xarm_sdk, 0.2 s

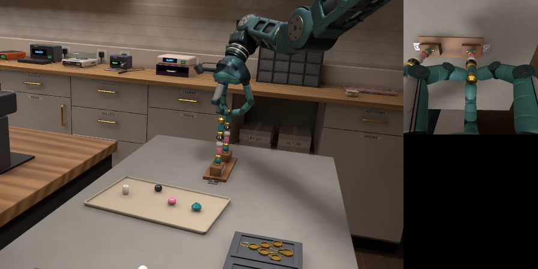R 375 -437 1018, 0 0 -100, -61 -79 0, 14, tips 0 -14 136, 14 8 137, -14 8 137. Camera 377 664 1265, 6 -96 -27, -99 -8 6
arm.set_servo_cartesian([375.5, -437.1, 1018.0, -179.8, -0.1, -37.6])
arm.set_gripper_position(82)
arm.move_thumb(0.0, -14.3, 136.3)
arm.move_index(14.1, 8.1, 136.8)
arm.move_middle(-13.6, 7.9, 136.5)

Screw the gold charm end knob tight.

arm.set_servo_cartesian([374.4, -436.9, 1017.9, -180.5, 0.2, -59.6])
arm.set_gripper_position(0)
arm.move_thumb(0.0, -14.3, 135.3)
arm.move_index(12.1, 7.1, 134.8)
arm.move_middle(-11.6, 6.9, 134.5)
